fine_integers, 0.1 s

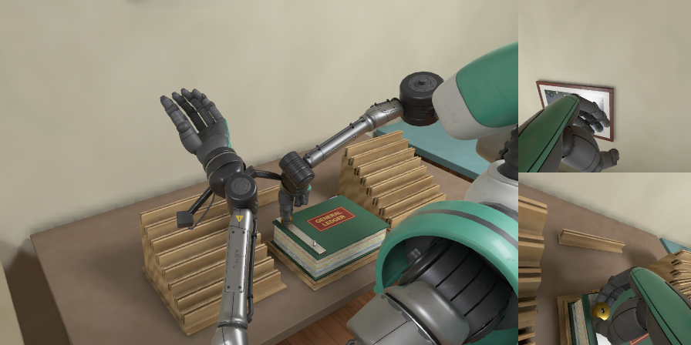R 524 -69 97, 0 0 -100, 62 -78 0, 19, tips 14 29 124, 24 62 124, 6 63 125, -10 43 55, -22 42 51. L 557 233 469, 65 23 73, -62 71 32, 34, tips 15 -22 125, 21 -71 125, 4 -72 126, -13 -72 121, -28 -74 110. Base. Camera -57 666 738, 59 -64 -48, -73 -69 2
52440,-6868,9719,-29628,-10344,-59,1878,1392,2878,12419,2386,6169,12441,617,6344,12506,-1037,4327,5547,-2197,4178,5076,55737,23291,46871,573,7753,7955,3414,1488,-2233,12477,2088,-7121,12533,418,-7174,12559,-1268,-7200,12124,-2760,-7368,10963,0,0,0

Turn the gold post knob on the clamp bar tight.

52648,-6933,9882,-31396,-2056,12,369,1750,5488,11517,2221,5285,12149,552,5194,12047,-1060,4362,5523,-2124,4095,5137,55805,23222,46973,587,7737,7956,3399,1497,-2245,12477,2090,-7109,12532,417,-7259,12556,-1266,-7204,12121,-2764,-7381,10963,8,-4,0
